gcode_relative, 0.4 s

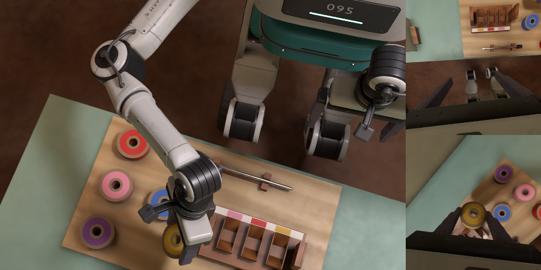R 590 -202 128, 26 -9 -96, -85 -50 -18, 75. L 323 72 244, 0 0 -100, 0 -100 0, 128. Camera 745 -121 1272, -32 -7 -95, -23 97 0

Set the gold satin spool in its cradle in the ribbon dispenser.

T1 G91 G1 X-13.0 Y69.0 Z23.4 A14.0 B6.6 C-6.5 S70.0
